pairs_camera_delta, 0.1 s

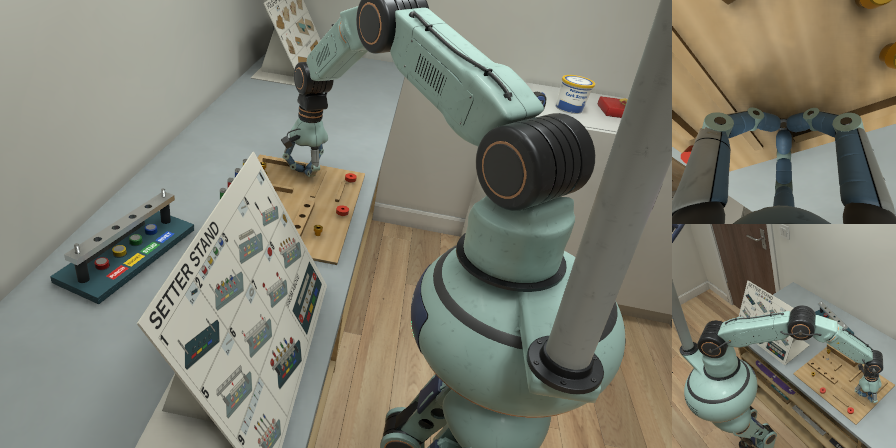R -78 -135 1410, -10 82 56, -43 -54 72, 9, tips 0 -13 133, 11 6 134, -11 6 134. Base. Camera 688, 10 -83 -56

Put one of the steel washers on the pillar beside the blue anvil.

position x=+0 y=+2 z=+1 rotation rx=-0.1 ry=+0.0 rz=+0.0 grip=-9 thumb thumb_x=+0 thumb_y=+1 thumb_z=-2 index index_x=-3 index_y=-2 index_z=-3 middle middle_x=+3 middle_y=-2 middle_z=-3 | base forward=+0 left=+0 turn_left=+0.0
